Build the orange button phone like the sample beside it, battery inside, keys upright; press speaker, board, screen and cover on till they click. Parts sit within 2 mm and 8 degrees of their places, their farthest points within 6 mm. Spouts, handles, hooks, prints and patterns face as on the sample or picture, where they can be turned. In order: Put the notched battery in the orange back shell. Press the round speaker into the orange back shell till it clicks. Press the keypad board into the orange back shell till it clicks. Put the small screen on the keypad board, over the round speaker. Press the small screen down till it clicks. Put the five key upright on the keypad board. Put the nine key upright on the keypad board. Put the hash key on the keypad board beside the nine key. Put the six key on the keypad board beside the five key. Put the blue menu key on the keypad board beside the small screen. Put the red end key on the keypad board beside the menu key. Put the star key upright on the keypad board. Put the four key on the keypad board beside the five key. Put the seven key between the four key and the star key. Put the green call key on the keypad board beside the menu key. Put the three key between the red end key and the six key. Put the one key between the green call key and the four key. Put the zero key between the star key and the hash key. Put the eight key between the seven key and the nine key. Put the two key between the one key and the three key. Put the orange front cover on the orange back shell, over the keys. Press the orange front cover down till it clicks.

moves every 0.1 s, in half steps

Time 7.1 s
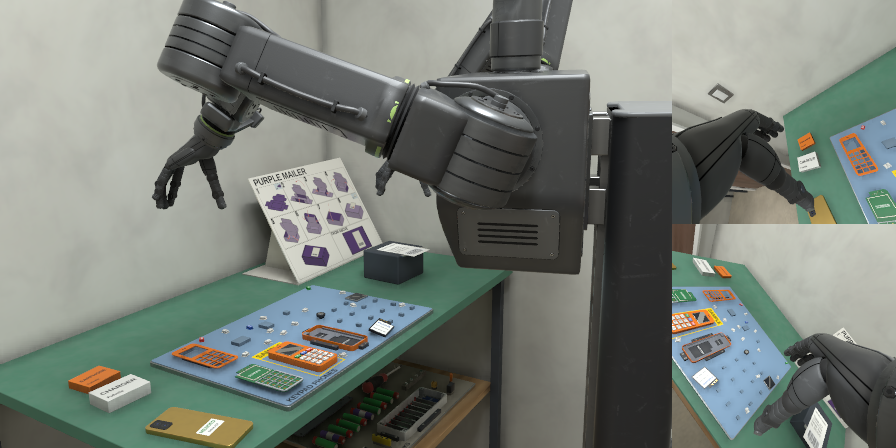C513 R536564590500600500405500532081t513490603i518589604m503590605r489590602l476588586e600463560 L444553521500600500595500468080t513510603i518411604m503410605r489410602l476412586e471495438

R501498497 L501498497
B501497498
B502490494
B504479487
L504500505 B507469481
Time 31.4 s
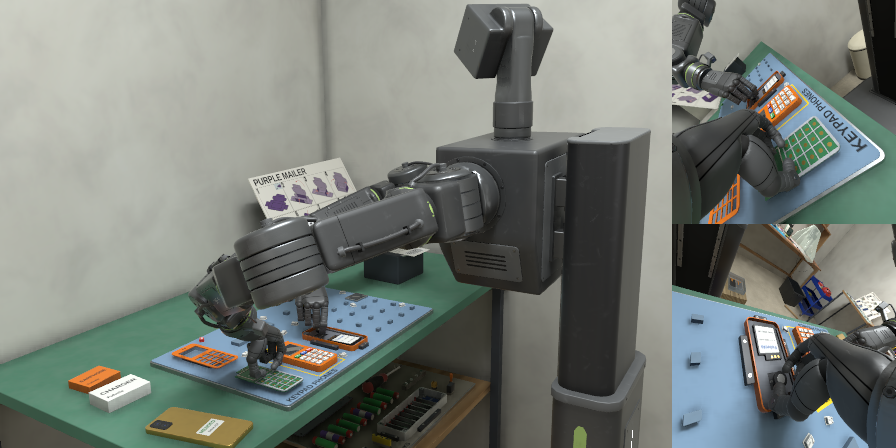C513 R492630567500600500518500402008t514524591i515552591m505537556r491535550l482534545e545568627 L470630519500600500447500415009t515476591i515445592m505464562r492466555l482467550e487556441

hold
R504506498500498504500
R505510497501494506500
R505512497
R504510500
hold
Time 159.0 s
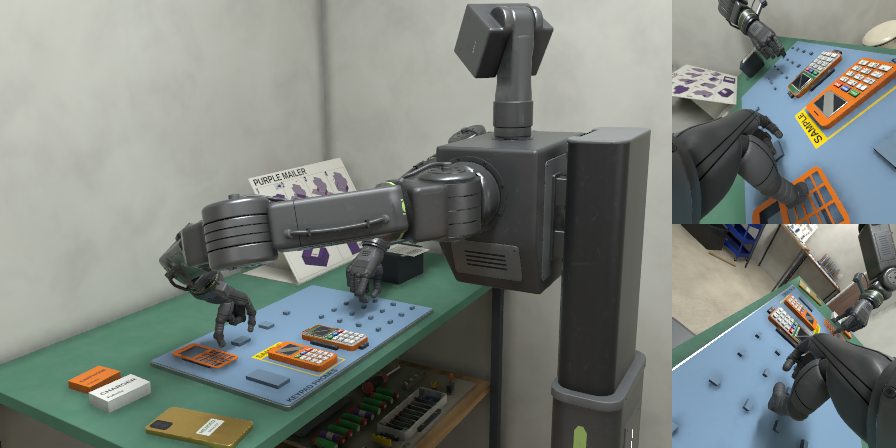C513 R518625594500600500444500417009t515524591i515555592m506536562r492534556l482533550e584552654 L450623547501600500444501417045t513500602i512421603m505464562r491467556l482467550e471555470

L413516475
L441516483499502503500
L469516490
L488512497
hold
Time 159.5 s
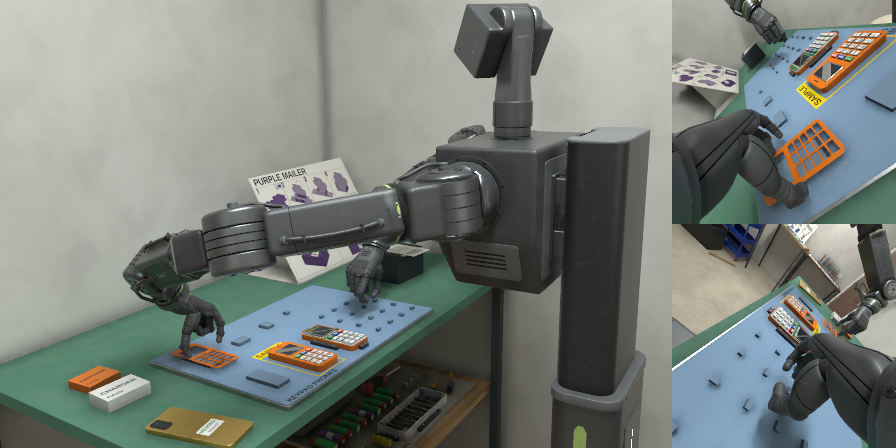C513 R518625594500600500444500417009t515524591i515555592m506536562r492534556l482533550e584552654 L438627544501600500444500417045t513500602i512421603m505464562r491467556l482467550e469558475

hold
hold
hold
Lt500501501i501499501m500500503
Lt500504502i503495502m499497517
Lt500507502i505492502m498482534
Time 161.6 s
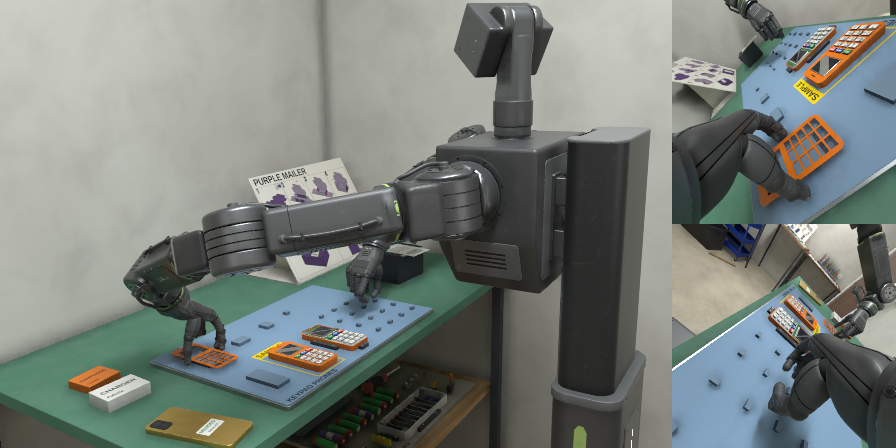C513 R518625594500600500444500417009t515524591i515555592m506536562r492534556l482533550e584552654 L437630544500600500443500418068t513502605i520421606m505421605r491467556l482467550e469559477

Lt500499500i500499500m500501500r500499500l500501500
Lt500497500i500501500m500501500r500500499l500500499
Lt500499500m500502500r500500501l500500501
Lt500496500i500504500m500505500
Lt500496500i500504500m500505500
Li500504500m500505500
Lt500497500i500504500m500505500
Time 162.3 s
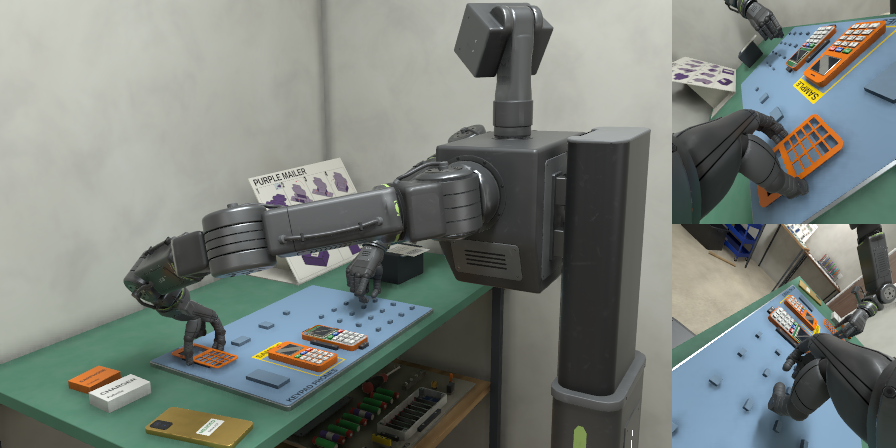C513 R518625594500600500444500417009t515524591i515555592m506536562r492534556l482533550e584552654 L437630545500600500443500418059t513497605i520425606m505426605r492466556l482467551e469559477

Lt500501500i500504500m501500500
Li500504500m500499500
Lt500499500i500499500m500501500
Lt500496500i500499500m500502500r500500498l500500498
hold
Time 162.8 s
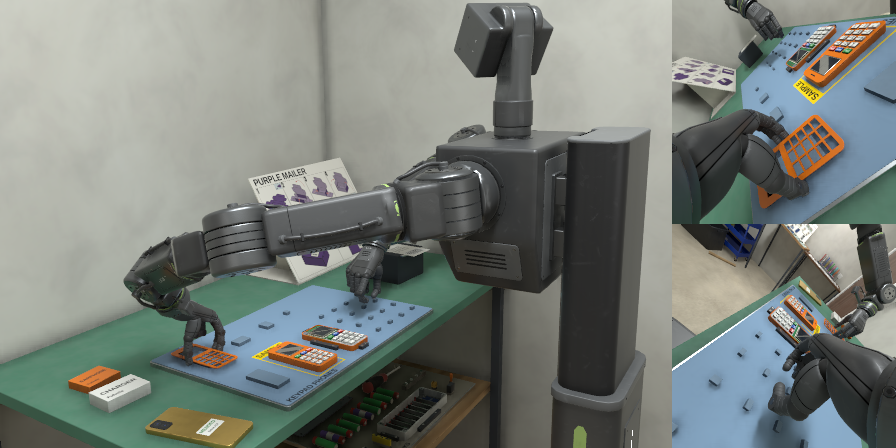C513 R518625594500600500444500417009t515524591i515555592m506536562r492534556l482533550e584552654 L437630545500600500443500418058t513498605i520427606m505427605r492466556l482467550e469559477

Li500501500r500500497
Lm500502500l501500499
hold
Ll500500499
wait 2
L502490499
L506480499
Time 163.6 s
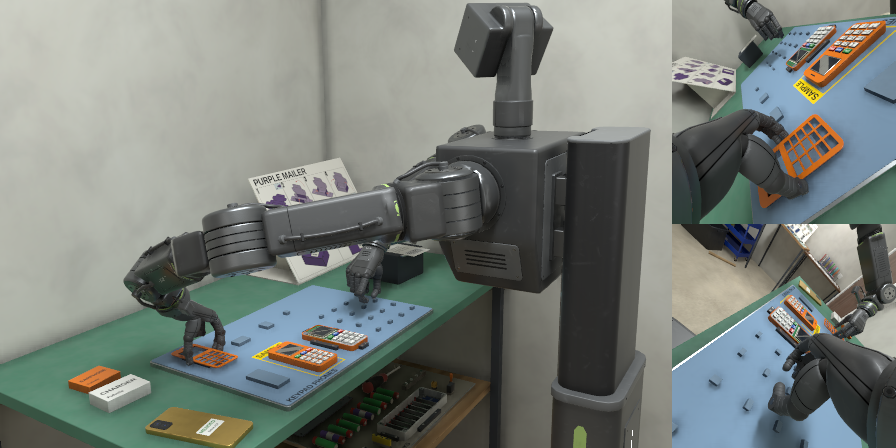C513 R518625594500600500444500417009t515524591i515555592m506536562r492534556l482533550e584552654 L437630544500600500443500418058t513497605i520427605m506427606r492466553l482467548e469559477

L525468506
L553462515
L590464526
R504498498 L623470537e508472465
L647480544e507474472
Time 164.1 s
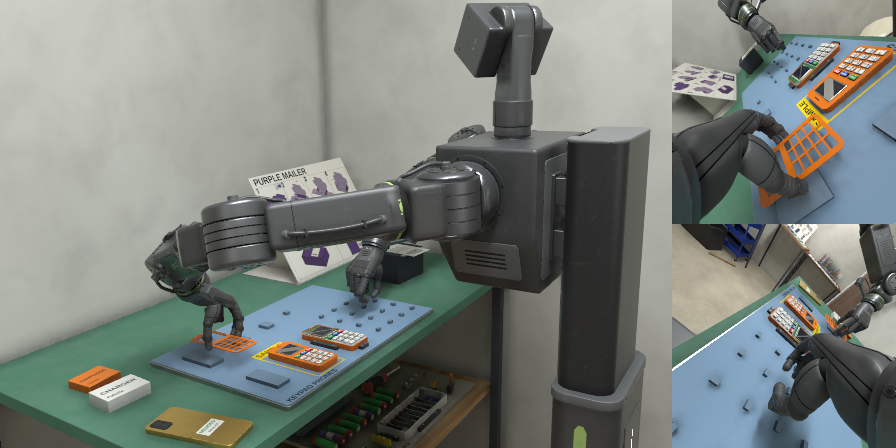C513 R518625594500600500444500417009t515524591i515555592m506536562r492534556l482533550e584552654 L449623548500600499443499418058t513497605i520427605m506427606r492466553l482467548e470555471

L662486548502498499500e502474486
L668496551
L670502551
L662508548501498497500
L648512543e486480555
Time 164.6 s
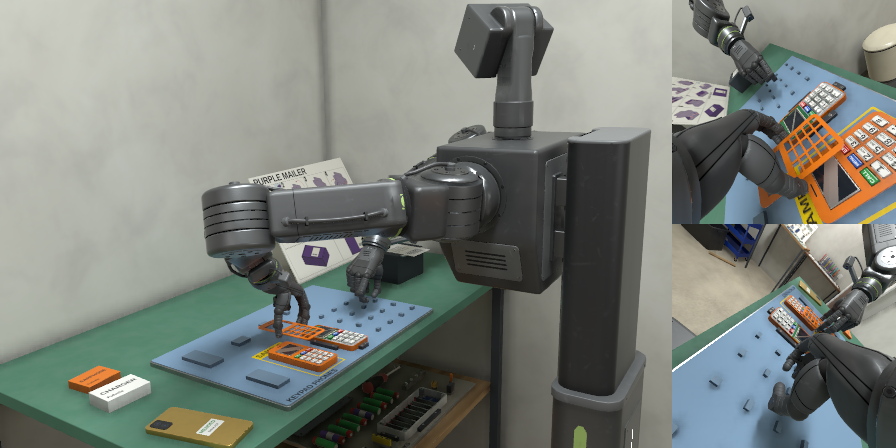C513 R518625594500600500444500417009t515524591i515555592m506536562r492534556l482533550e584552654 L481623558499600499444499417058t513497605i520427605m506427606r492466553l482467548e470550472

L620512534e487482557
L592514525
L557512513
L529510506
hold
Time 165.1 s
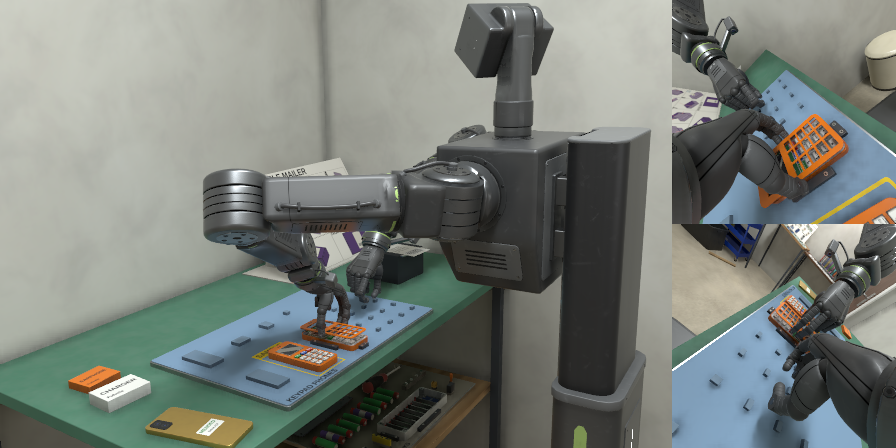C513 R518625594500600500444500417009t515524591i515555592m506536562r492534556l482533550e584552654 L498626563500600500444500417058t513497605i520427605m506427606r492466553l482467548e468547481

hold
hold
L502500499
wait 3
L503506501501500502500
L503512501504502503500
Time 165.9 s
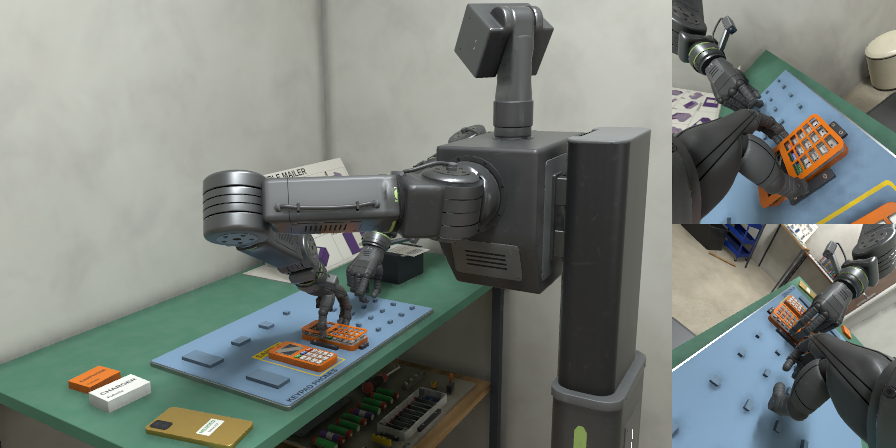C513 R518625594500600500444500417009t515524591i515555592m506536562r492534556l482533550e584552654 L499626563500600500444500417058t513497605i520427605m506427606r492466553l482467548e468548481

L503514501
L502512499
hold
Lt500498500
Lt500499500m500501500
Lt500501500i500499500m500499500
Lt500501500i500498500m500498500
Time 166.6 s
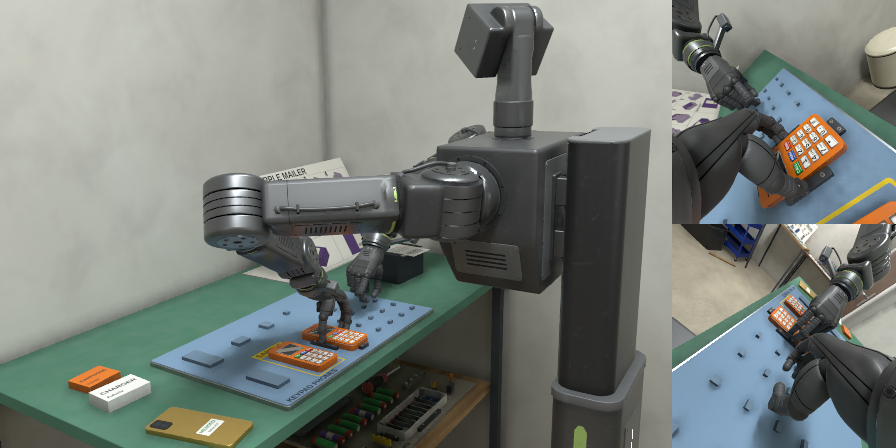C513 R518625594500600500444500417009t515524591i515555592m506536562r492534556l482533550e584552654 L499628563499600501444501417060t513498604i520426606m506426606r492466553l482467548e468549482

Lt500502500i500497500m500497500
Lt500503500i500497500m500497500
Lt500502500i500496500m500495500r500500501l500500501
Lr500500502
hold
Lr500500502l501500501
hold
Ll501500501
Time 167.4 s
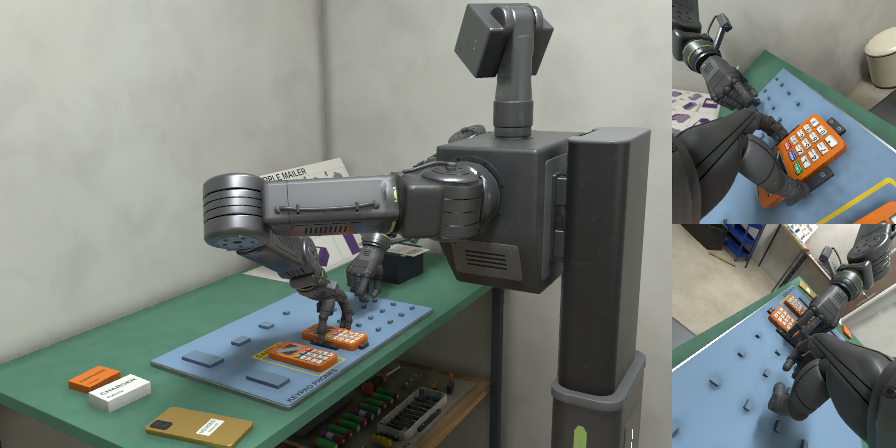C513 R518625594500600500444500417009t515524591i515555592m506536562r492534556l482533550e584552654 L499628563499600501443501417067t513501604i520421606m506421606r492466556l482467550e468549482

Ll500500501
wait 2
R496498491 L504490498
R489498481 L502482495
R480498467 L496470473
R474498455e448496484 L486462442
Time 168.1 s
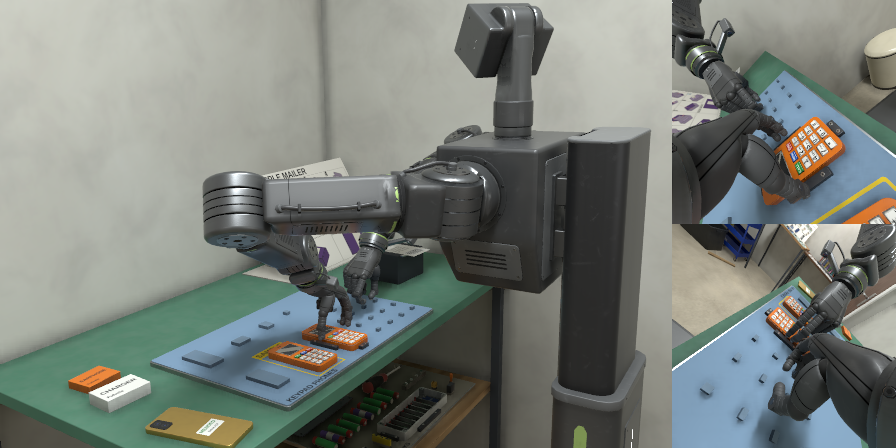C513 R516625591500600500444500417009t515524591i515555592m506536562r492534556l482533550e582552653 L498625561499600501444501417067t513501604i520421606m506421606r492466556l482467550e468548480

R468496446e440496480 L475450404
R466496441e435496475 L466442372497500499500
R463498440e434500472 L462442352
R463502440e435502469 L462448350
R464506442e438506467 L470462370
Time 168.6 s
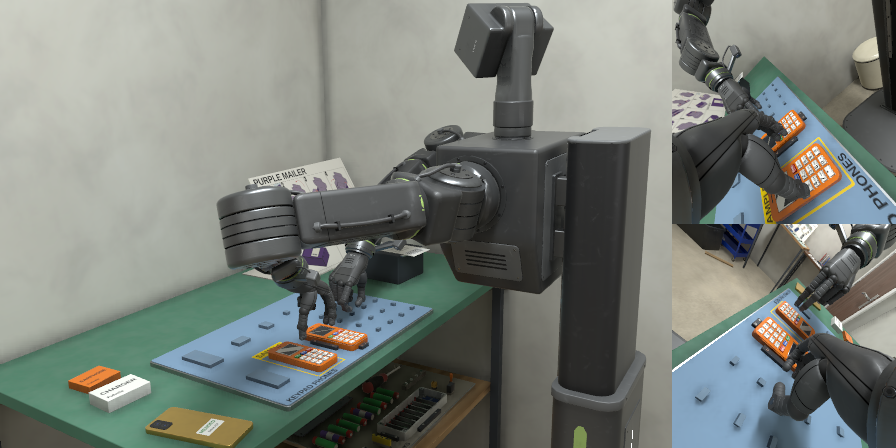C513 R508625579500600500444501417009t515524591i515555592m506536562r492534556l482533550e569551648 L490615535499600501444500417067t513501604i520421606m506421606r492466556l482467550e480548450

R464508442e439506465 L477474400
R465508444 L487486440
R465510444
R466510447 L499496489
R470510450
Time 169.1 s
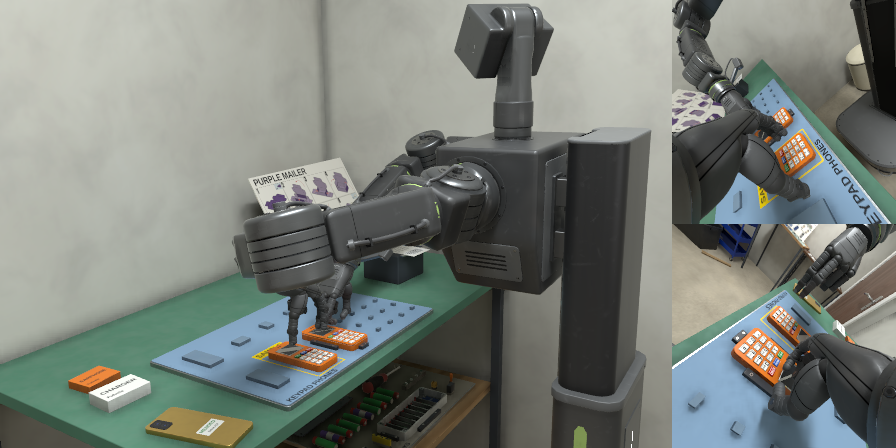C513 R500627568501600500444501417009t515524591i515555592m506536562r492534556l482533550e557553641 L488613525500600500444500417067t513501604i520421606m506421606r492466556l482467550e490551438

R477510460
R484510470
R492510484
R497508493
hold
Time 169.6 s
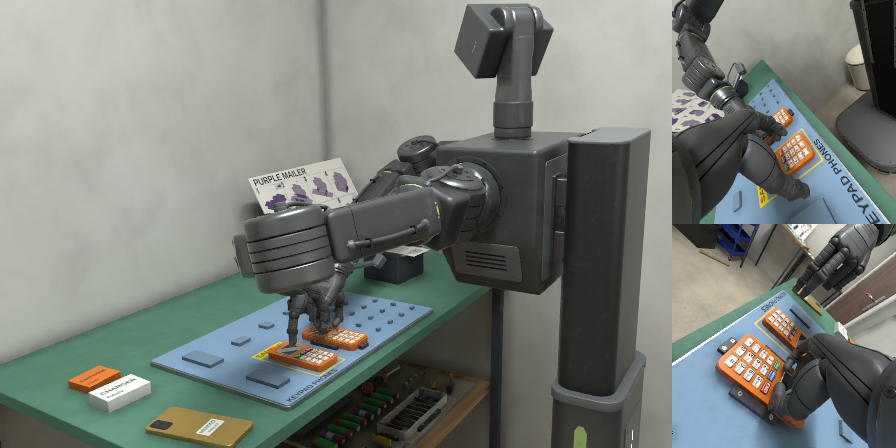C513 R497629563500600500444500417009t515524591i515555592m506536562r492534556l482533550e552555636 L488613525500600500444500417067t513501604i520421606m506421606r492466556l482467550e490551438

hold
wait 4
R505500502
hold
hold
R503498501
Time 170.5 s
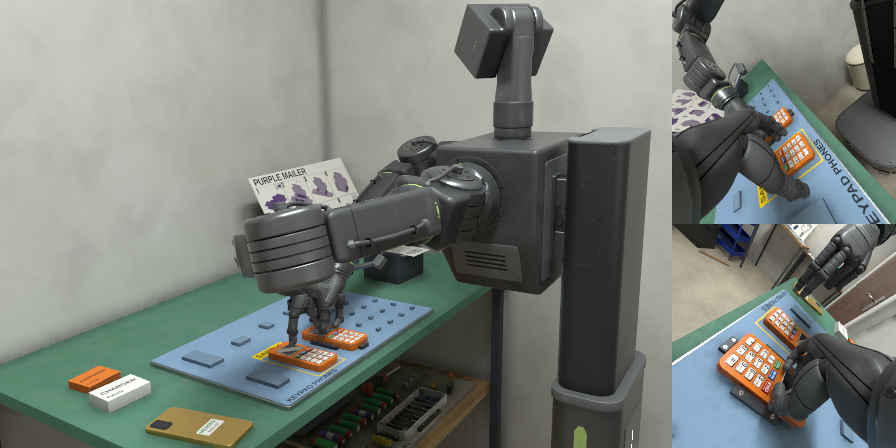C513 R497629564500600500444500417009t515524591i515555592m506536562r492534556l482533550e552556636 L488613525500600500444500417067t513501604i520421606m506421606r492466556l482467550e490551438

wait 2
R503504501
R503510501
R503514501
R502516499
R504518500i499500500
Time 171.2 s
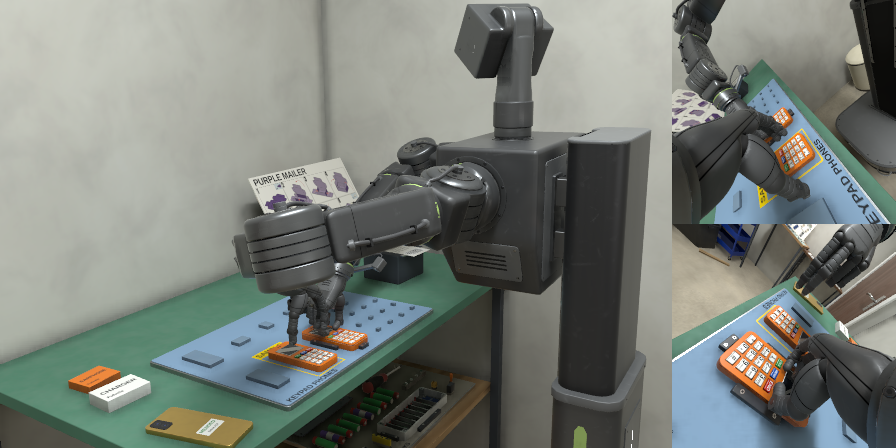C513 R497631564500600500444500417009t515524591i515555591m506536562r492534556l482533550e552557636 L488613525500600500444500417067t513501604i520421606m506421606r492466556l482467550e490551438

R504522500e495512494
R504526500e495512494
R503528501499500498500e495512494
Rt501501500i500500501
Rm500500498r500500498l500500499
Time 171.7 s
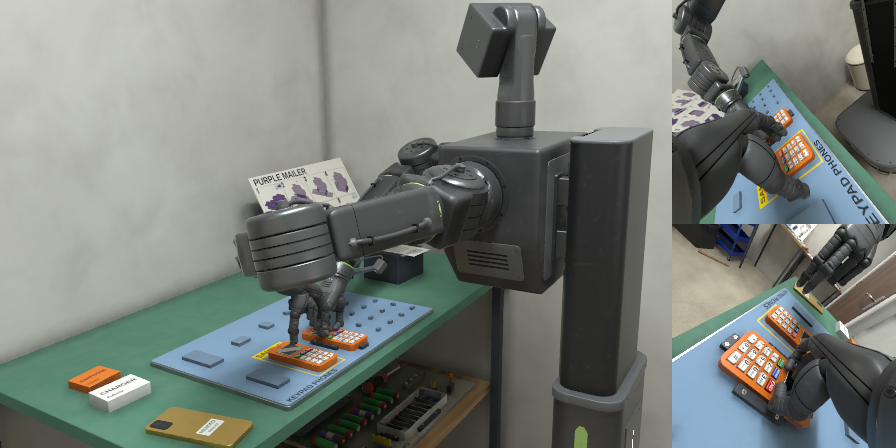C513 R497631563500600499444499417009t514524589i515555589m506536562r492534556l482533550e551557636 L488612525499600500444500417067t513501604i520421606m506421606r492466556l482467550e490551438

R503514501i500499502l500500498
R504500503t500500502m500500498r500500498
R504490503m500500498r500500498l500500498
R504482503r500501498
Rt500501501
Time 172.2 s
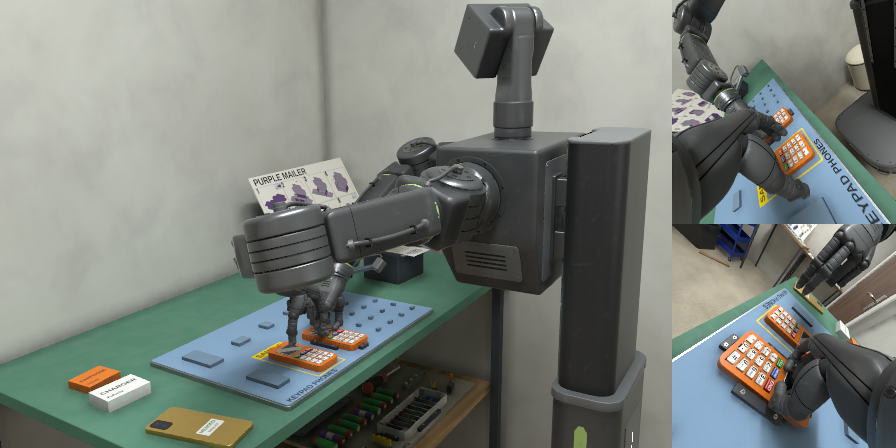C513 R497631564501600500444500417007t514525590i515554591m506536559r492534552l482533547e552556636 L487613525500600500444500417067t513501604i520421606m506421606r492466556l482467550e490551438

R504486500t500499501i500501501m500500503r500500502l501499502
Rr500499503
Rl500500501
Rr500500502l500500501
hold
R503492501l500500501 L503500501
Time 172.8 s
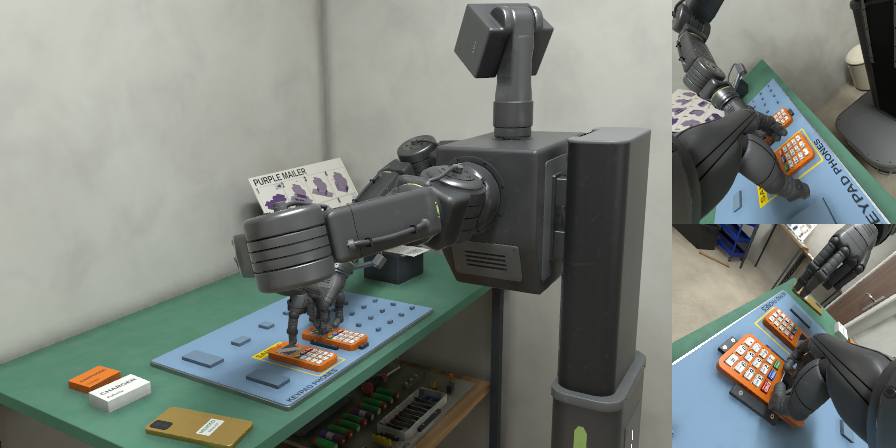C513 R497629564501600500444500417009t514524591i515555592m506536562r492534555l482532549e552555636 L488613525500600500444500417067t513501604i520421606m506421606r492466556l482467550e490551438

R503478501
R508462507t499494500i499505500
R516452519t499489500i498511499
R529442537t497487501i498513499
R539430555t498491500
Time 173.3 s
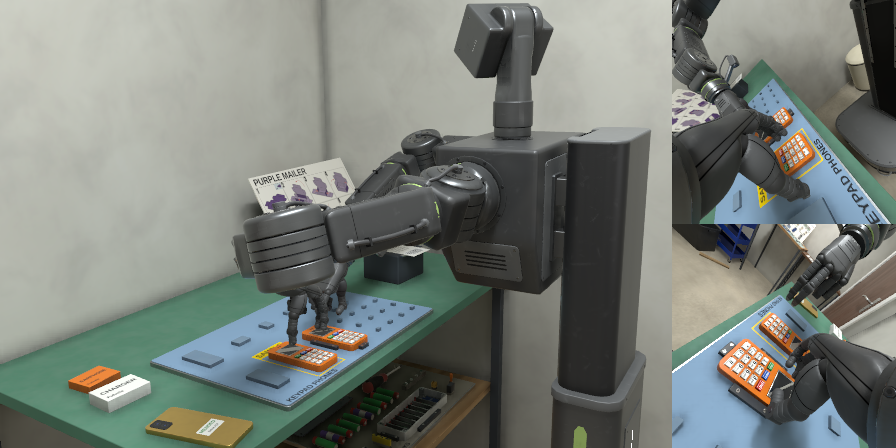C513 R498622566500600500444500417023t513515591i513564591m506536562r492534556l482532550e555551639 L488613525500600500444500417067t513501604i520421606m506421606r492466556l482467550e490551438

R548422568e575454551
R553420575t501498499i500501500e586454552
R550428569
R542444556
R529462539
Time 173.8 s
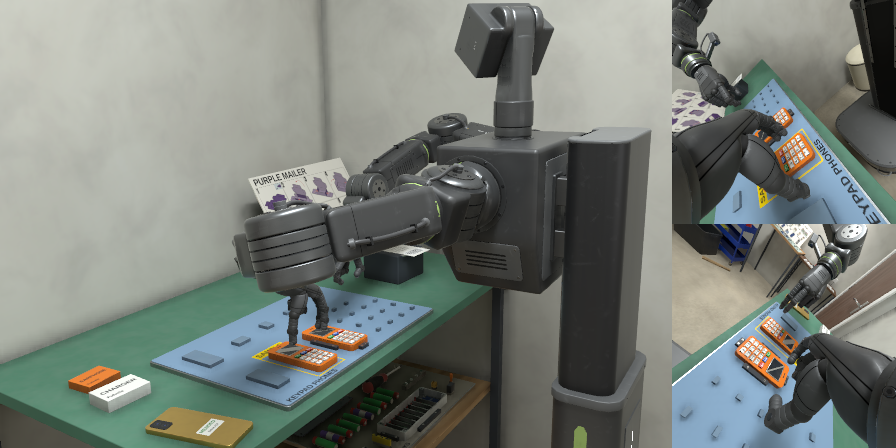C513 R508607579500600499444499417030t513510591i513569591m506536562r492534556l482532550e571543649 L488613525500600500444500417067t513501604i520421606m506421606r492466556l482467550e490551438

hold
hold
hold
hold
hold
